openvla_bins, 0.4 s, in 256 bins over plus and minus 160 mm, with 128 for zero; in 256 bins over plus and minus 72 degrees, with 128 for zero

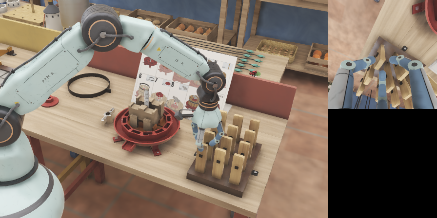R 133 112 1220, -2 82 58, 42 -52 75, 38, tips 0 -27 146, 24 14 146, -23 13 146. Base. Camera 946, 2 -82 -58

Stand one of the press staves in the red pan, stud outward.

128 131 130 128 128 128 60 128 131 128 125 126 128 131 127 128 128 128 128
